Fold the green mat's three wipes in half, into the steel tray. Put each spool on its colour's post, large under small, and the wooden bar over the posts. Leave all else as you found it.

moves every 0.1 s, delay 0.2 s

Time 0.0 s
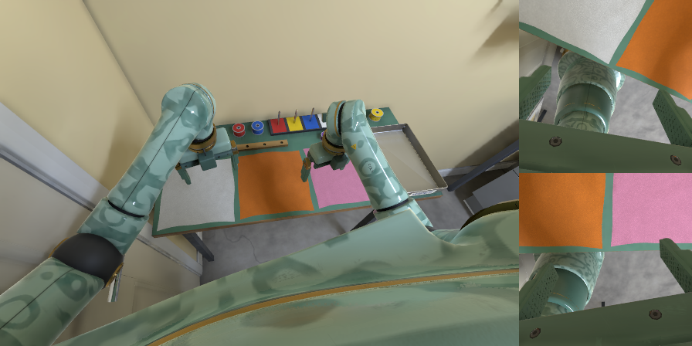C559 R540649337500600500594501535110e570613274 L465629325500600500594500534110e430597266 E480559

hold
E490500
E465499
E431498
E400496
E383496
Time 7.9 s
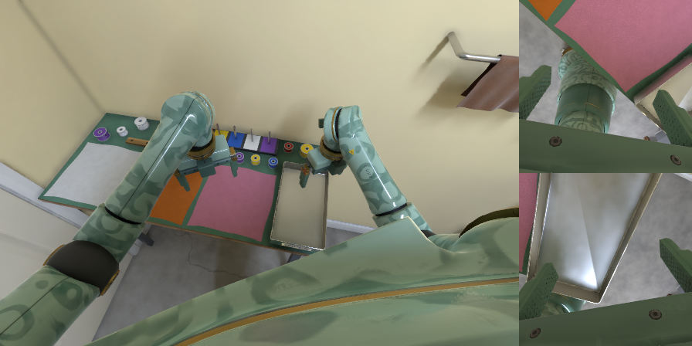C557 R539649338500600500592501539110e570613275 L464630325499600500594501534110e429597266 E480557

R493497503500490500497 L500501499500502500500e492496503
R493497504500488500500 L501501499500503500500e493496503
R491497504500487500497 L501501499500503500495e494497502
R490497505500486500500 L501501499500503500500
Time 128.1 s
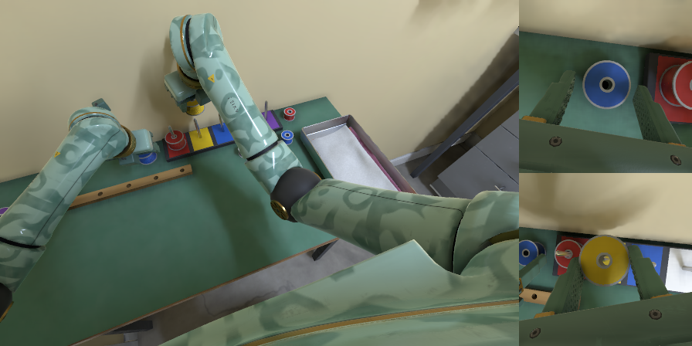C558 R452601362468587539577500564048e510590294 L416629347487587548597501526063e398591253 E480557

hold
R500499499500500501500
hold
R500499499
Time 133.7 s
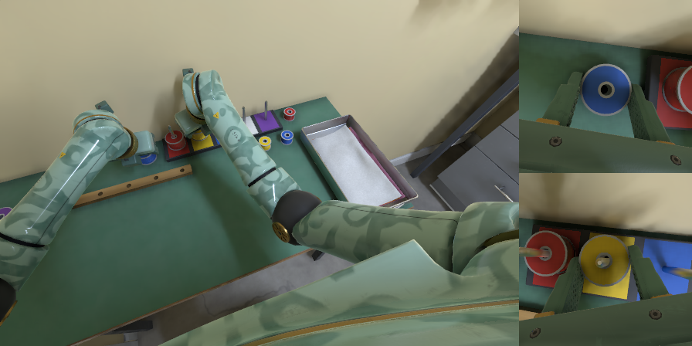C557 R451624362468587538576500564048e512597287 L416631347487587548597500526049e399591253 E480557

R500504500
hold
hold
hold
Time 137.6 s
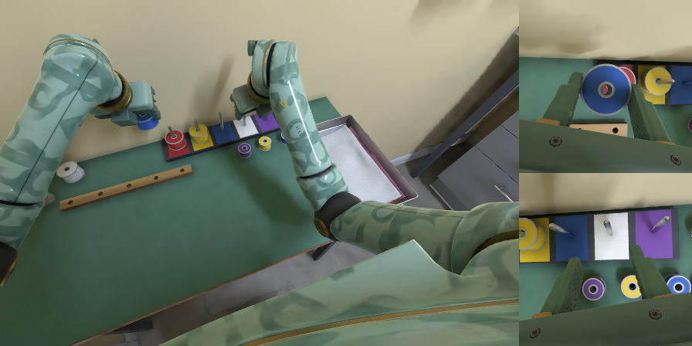C558 R490609364474586543586500550051e535605292 L429601352492587549599500516049e403581266 E480557

R524501508500503500497e512501502 L516499507500503500500
R525501507500504500500e512502502 L517499507500503500500
R524501507500504500500e511502502 L517499506500503500500
R524500507500504500500e511501502 L517499506500503500500
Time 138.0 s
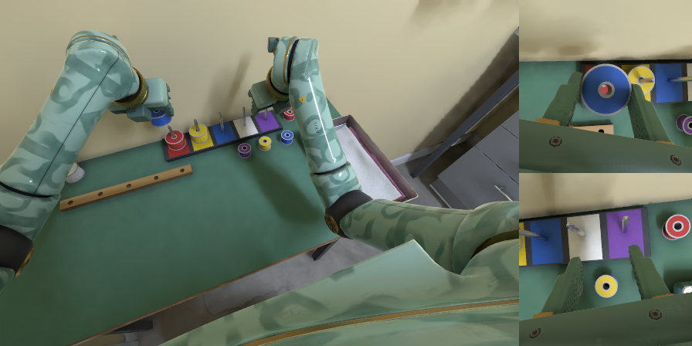C558 R500610368477586545589500546048e540606293 L436601355494587549599500512049e408580270 E480557

R524500507500504499500e511500501 L516499507501503500500
R525500507500504500500e510500501 L517499507501503500500
R525500508500504500497e510500501 L516499507500503500500
R524501508500504500500e510500502 L517499507500503500500
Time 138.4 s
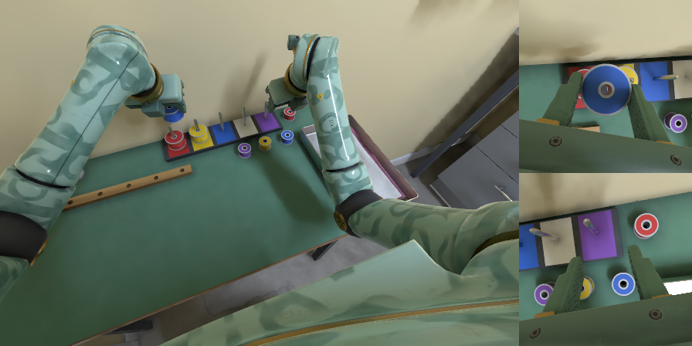C558 R510610371480587546591500541048e544606293 L443601358496587550600500507049e412579272 E480557

R522502508500504500500e508500501 L517499507500503500500
R518505508500503499500e504501499 L516499506500503500500
R510511509e497501497 L516498506501503499500
R502517510500501500500e491502496 L516499507501503499500
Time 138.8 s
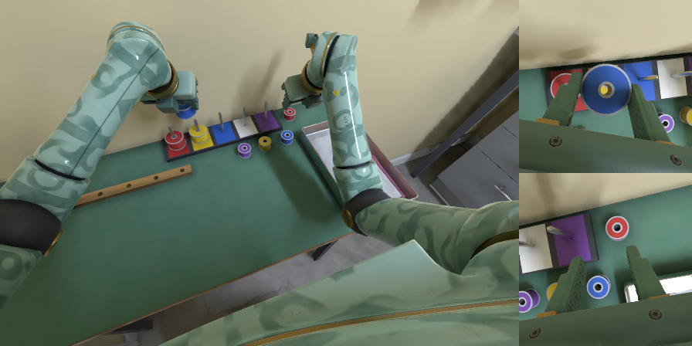C558 R520611375482587547593500536045e548606294 L450601361498587550600500503049e417577275 E480557

R497520510e489502496 L517499507500503500500
R496520511e489501496 L516499507500503500500
R496519510e489500497 L516498506500503500500
R496517509e490500498 L514499505500503500500
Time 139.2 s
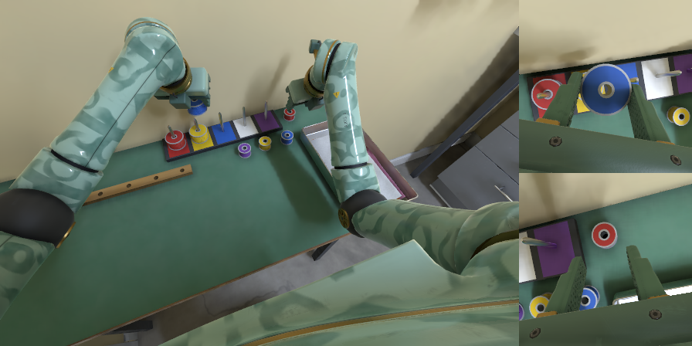C558 R521617379483587547594500535045e545606293 L456601364501587550600499499049e421576277 E480557

R496516508e490500498 L513499505
R497514508e487499498 L511499505501502500500
R497512507e486498498 L510499504501502500500
R497511505e488498498 L509499503500502500500
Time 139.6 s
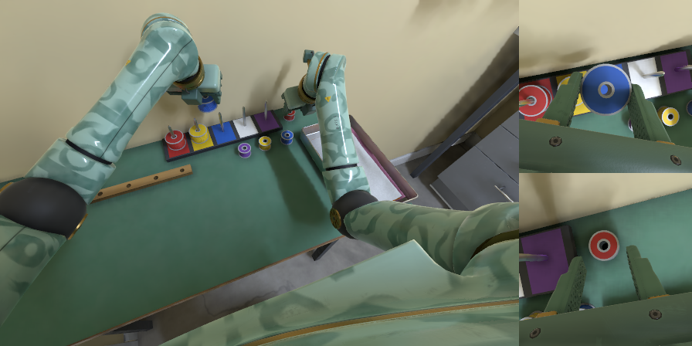C558 R519626383483587547594500535045e539606292 L463601367503587550600499495049e426573280 E480557

R498510504 L508499502
R499508504 L507499502500501500500
R499505503 L505499502
R499503502 L504499501
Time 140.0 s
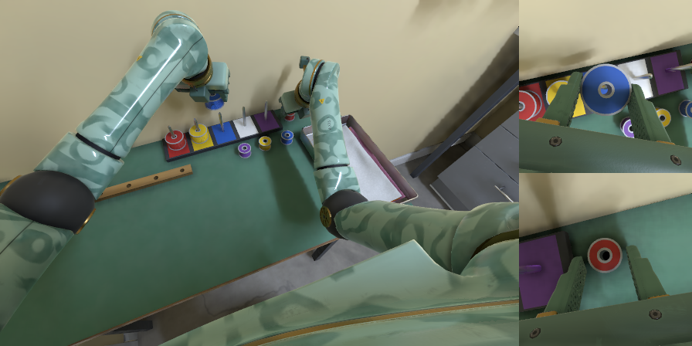C558 R518631386483587547594500534045e535605292 L466601368504587550600499493049e429572281 E480557

hold
R500500500
R500499500501500500460
R500499500500500500460
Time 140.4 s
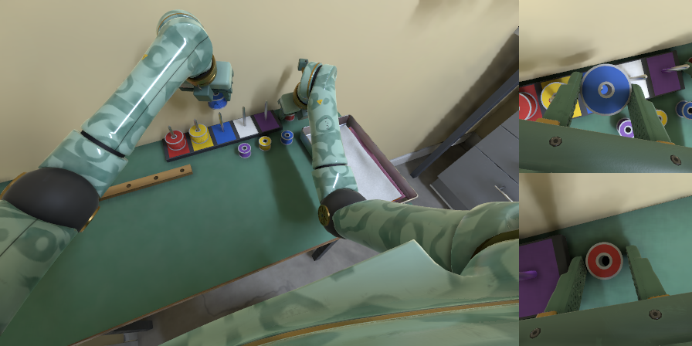C558 R518632387483587547594500534045e535605292 L468601369504587550600500492049e430571281 E480557

R500499499500500500490
R500499499500500500490
R500500499500500500490
hold
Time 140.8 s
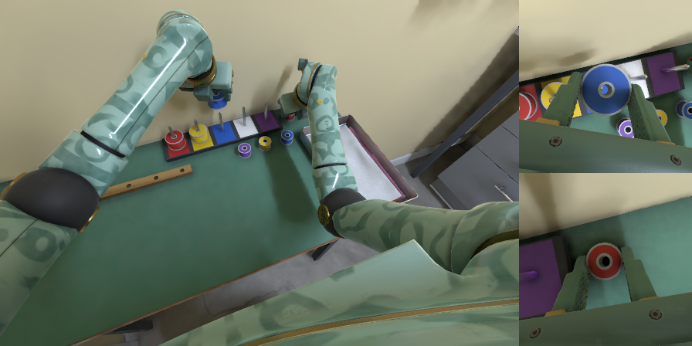C558 R518632387483587547594500534034e535605292 L467601369504587550600499492049e430571281 E480557

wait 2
L500502500500501500500
L500505501
L499508501
L500509501
L500510500
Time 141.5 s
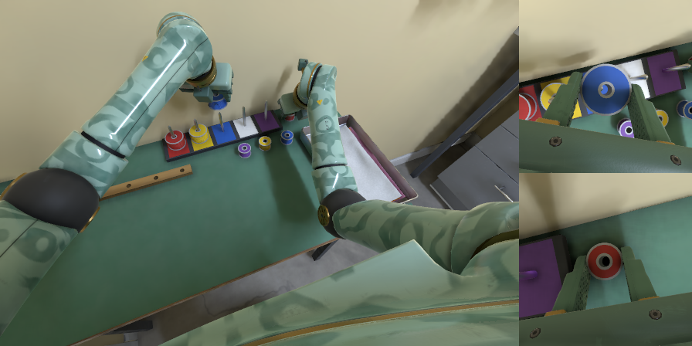C558 R518632387483587547594500534034e535605292 L467602370505587549600500491049e430572281 E480557

L500510500501501501500
L499509500
L500507500500500500500
hold
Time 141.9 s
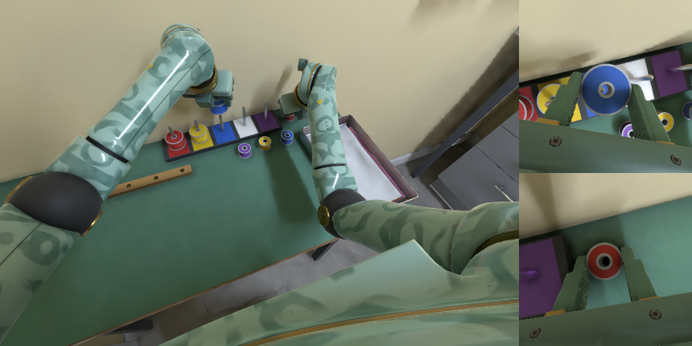C558 R518632387483587547594500534034e535605292 L467606370505587550600500491049e430573281 E480557

hold
L500499499
hold
hold
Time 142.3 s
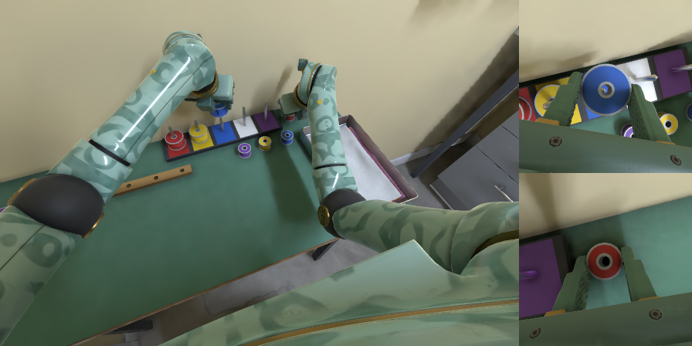C558 R518632387483587547594500534034e535605292 L467608370505587550600500491049e430574280 E480557

L500501499
L500502499500499500500
L500504499
L500505499
L500505499
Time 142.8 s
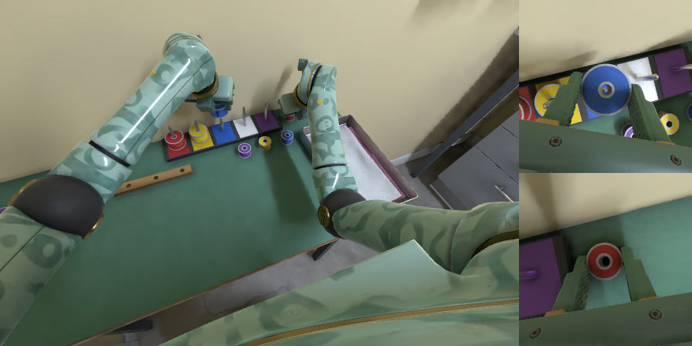C558 R518632387483587547594500534034e535605292 L467609370504587550600500492049e430574280 E480557

L500505500
L500505500
L500505500
L500505500
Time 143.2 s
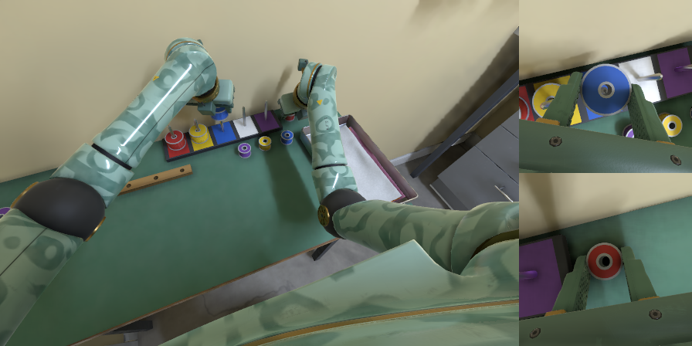C558 R518632387483587547594500534034e535605292 L467612370504587550600500492049e431575280 E480557

L500505500
L500505500
L500505500
L500505500
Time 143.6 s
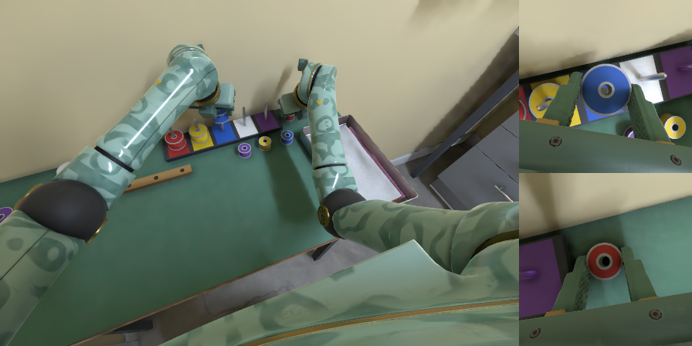C557 R518632387483587547594500534034e535605292 L467614370504587550600500492049e431576279 E480557

L500506500
L500506500
L499506500
L499505500
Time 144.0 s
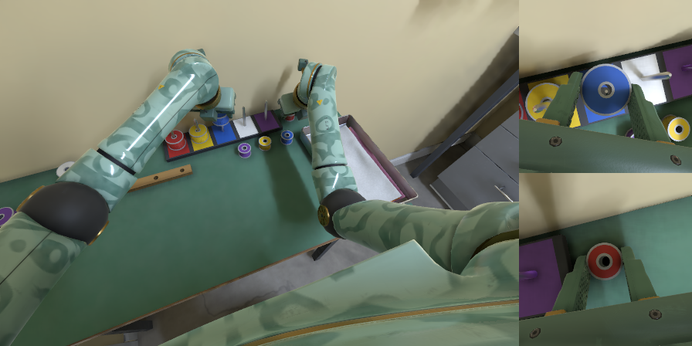C557 R518632387483587547594500534034e535605292 L467617370504587550600500492049e431577279 E480557

L499505500
L500505500
L500506500
L500506500
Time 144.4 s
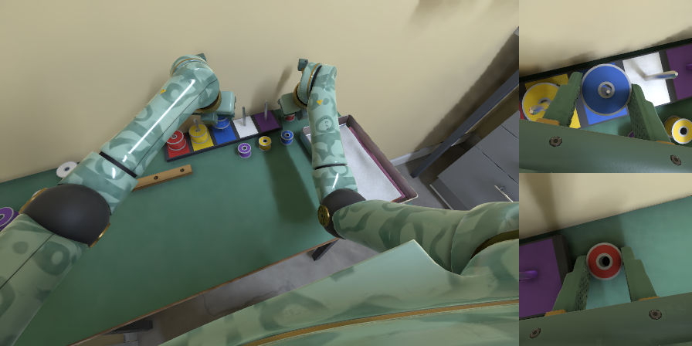C557 R518632387483587547594500534034e535605292 L467619370504587550600500492049e431577279 E480557

L500505500
L500505500
L500505500
L500506500
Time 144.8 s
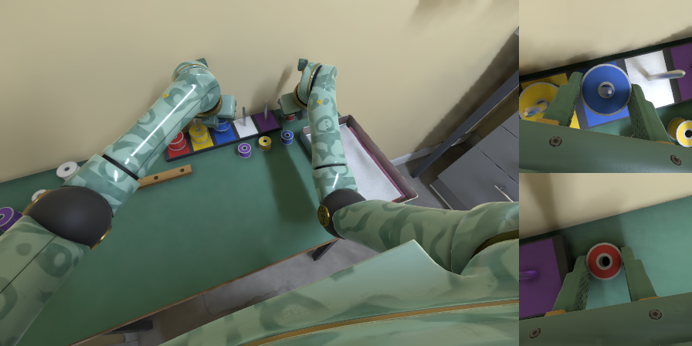C557 R518632387483587547594500534034e535605292 L467621370504587550600500492049e432578278 E480557

L500506500
L500505500
L500505500
L500506500
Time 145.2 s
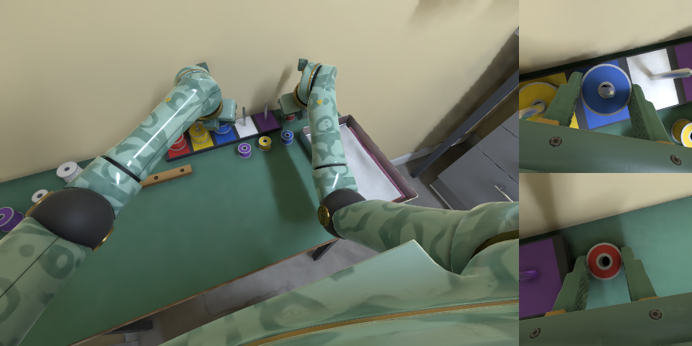C557 R518632387483587547594500534034e535605292 L467624370504587550600500492049e432579278 E480557

L500505500
L500504500
L500503500
hold
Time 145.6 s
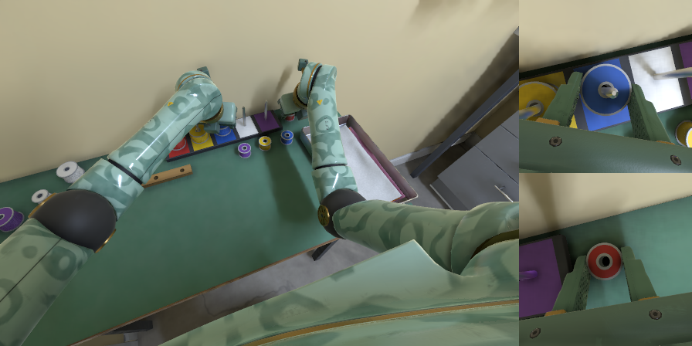C557 R518632387483587547594500534034e535605292 L467626370504587550600500492049e433579278 E480557

hold
L500499500500500500510
L500499500500500500508
hold
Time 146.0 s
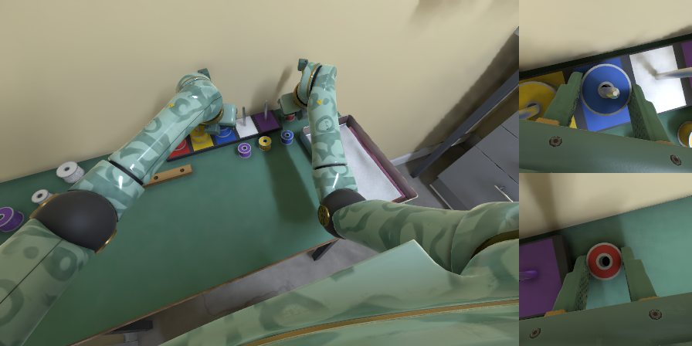C557 R518632387483587547594500534034e535605292 L467627370504587550600500492049e433579278 E480557

hold
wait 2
R500499500
R500497500 L500498498
R501494500 L500496497
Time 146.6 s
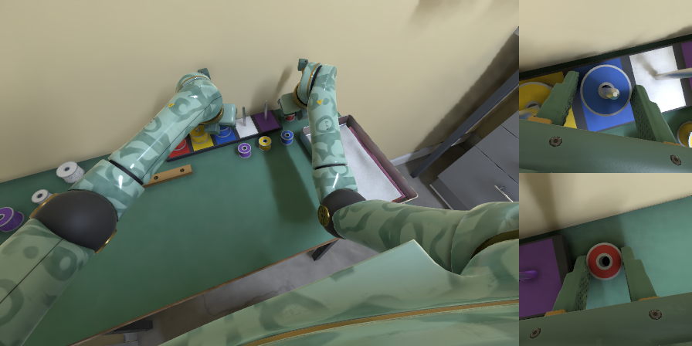C558 R518632387483587547594500534034e535605292 L467627370504587550600500492057e433579278 E480557

R501490499 L499493496
R500488499 L499491495
R500485499 L499489494
R501483499 L500488493e490500499
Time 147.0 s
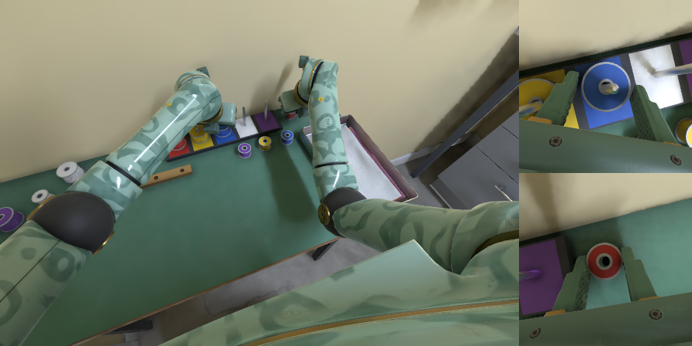C558 R518629387483587547594500534034e535604293 L467625368504587550600500492057e431580277 E480557

R501480498 L500486491e490500498
R501477498 L499484490
R500475498e507495509 L499481489
R499473498e508495510 L498480488500500500500
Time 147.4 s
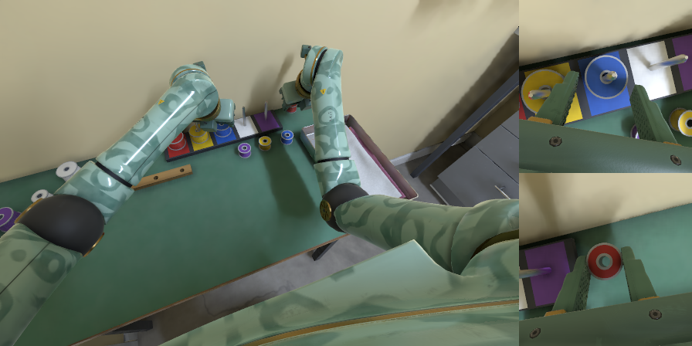C558 R518622386483587547594500534034e536604294 L467620365504587550600500492057e428580276 E480557

R496473496500498500500 L498480488
R492473493500496500500 L497481488
R488475491500496500500 L492485489500499500500
R486476490500496500500 L487490489500497500500
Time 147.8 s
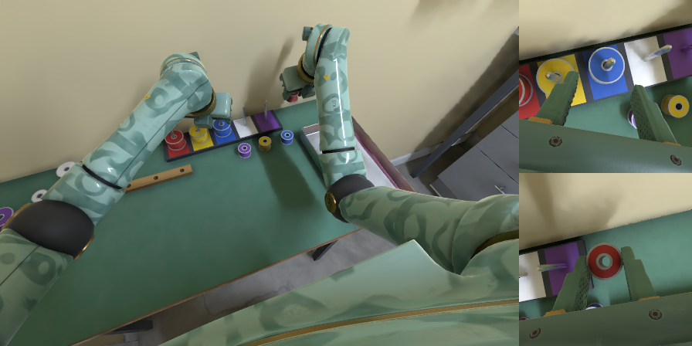C558 R516610385482586547593500537034e539601299 L466611360504586550600500492057e424581275 E480557

R482482490500495500500e501495507 L481496490500496500500
R478489491500495500500e498496504 L479498491499496500500
R474495491499496500500e492498500 L477499491499496500500
R472497491500496501500e488499498 L476499491500496500500
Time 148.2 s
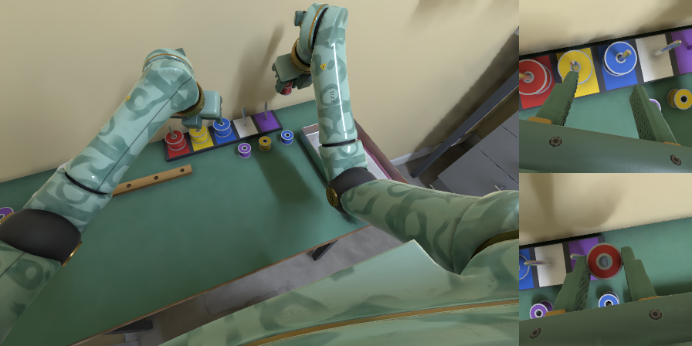C558 R509603381479586546590499543034e539599301 L459608356502586550600500496057e418583272 E480557

R471499490500495501500 L476500490500496500500
R471499490500495500500 L476500490500495500500
R472500490500495500500 L477499491500495500500
R472500490500496500500 L476500491500496501503
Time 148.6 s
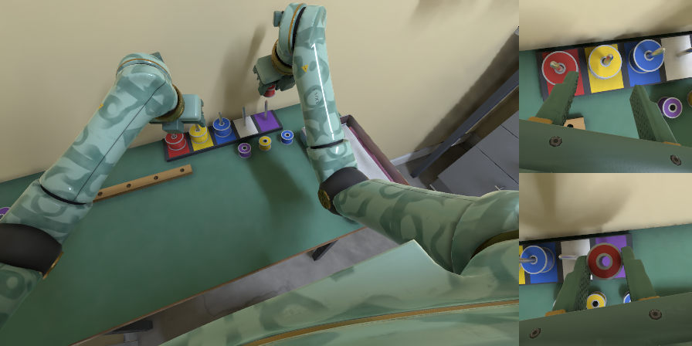C558 R499602377476587544588500548034e535599301 L450608352499586550600500502057e413584269 E480557

R471500490500496500500e487498496 L476500491500496500500
R471499490500495500500e488497497 L476499490500496500500
R472499490500495500500e487497496 L477499490499496500500
R471499490500495501500e485497495 L476500491499495500500
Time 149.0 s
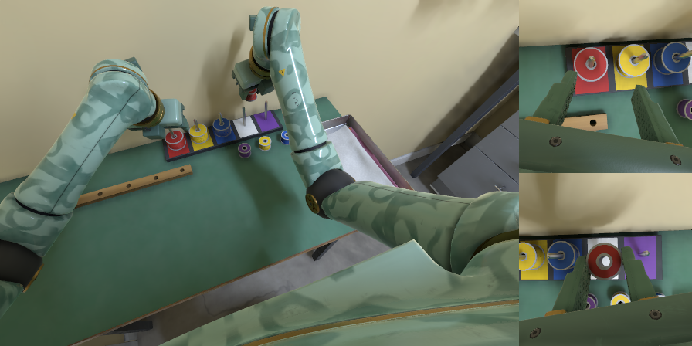C558 R487602373474587543585500553034e528598299 L440608349496586550600500508060e407586265 E480557

R472499490500496500500e485496495 L477500491500495500500
R471499490500496500500e485496495 L477500491500496500500
R472499490501496500500e485495495 L477499491500496500500
R472500490501495501500e485495494 L476499491500496501500
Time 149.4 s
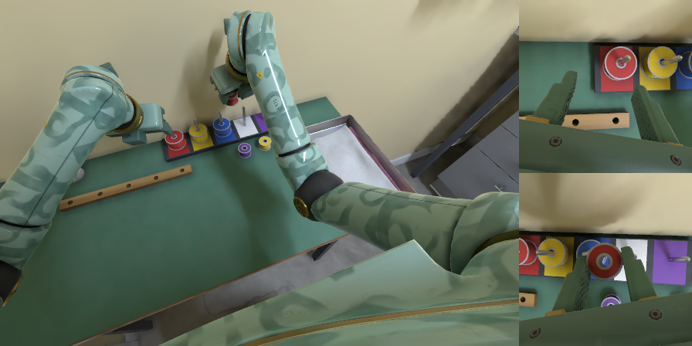C558 R475602369471587540581500559034e522596297 L430608345493586550599500514060e401587260 E480557

R472500490500495501500e485494495 L476499490500496501500
R472499490500496500500e485494496 L476500490500495500500
R471499490500496500500e488493499 L476500491500495500500
R471499490500495500500e493493502 L477499491500496500500
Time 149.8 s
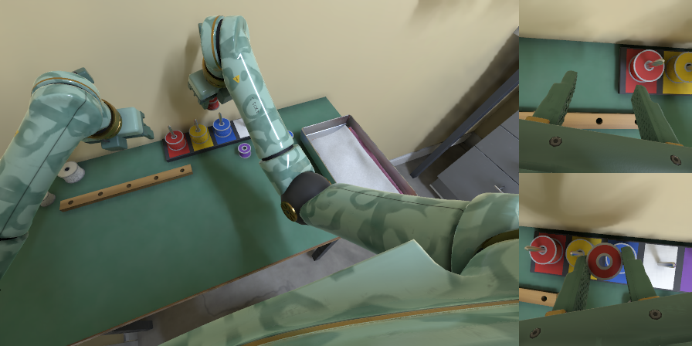C558 R461602365468587539577500564034e514594295 L419608341489586549598500521060e394587254 E480557

R473499491500495500500e492493502 L477499491500496500500
R474500490500496501500e489493498 L478500491500496500500
R474499491500496501500e487493496 L479500491500496500500
R476498491500496500500e490492499 L480499492500496500500
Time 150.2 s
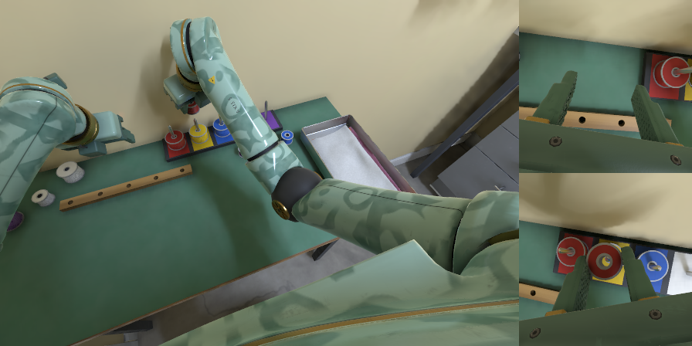C558 R449602361466587536572500569034e510590295 L409608337487586549596500527060e389586248 E480557

R480499492500497500500e496493503 L483500493499497500500
R483499494501497501500e497494503 L485499494500497500503
R486500495500497501500 L487499494
R487499495 L489499495500498500500
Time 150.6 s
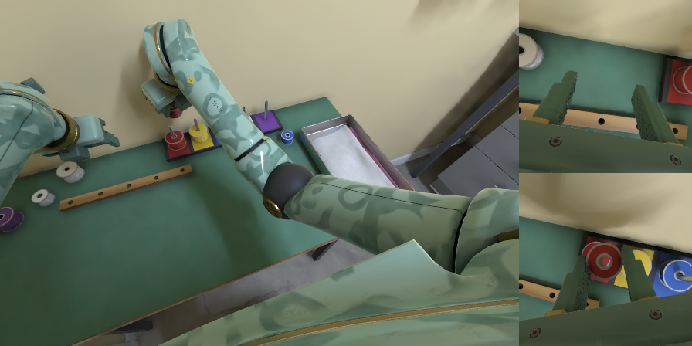C558 R440602358464587535569500572034e507587295 L401608334484587548595500532063e386586244 E480557

R489499496500499500500 L491499496
R492499497500498500500 L494500497500499500500
R496499498 L497500498500499500500
hold
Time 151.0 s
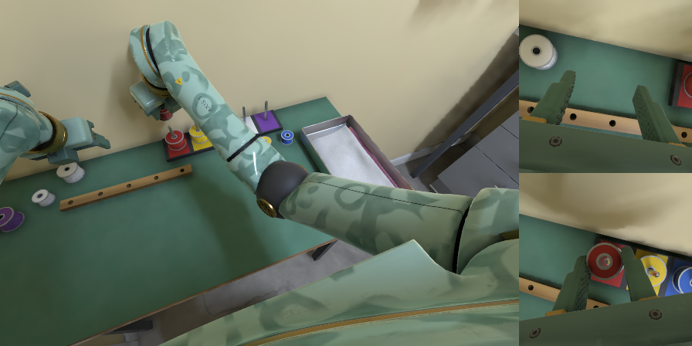C558 R435602356463587533567500574034e505585294 L397608332483586547594500534063e384585242 E480557

hold
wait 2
R501502500
R501504500
R500506499
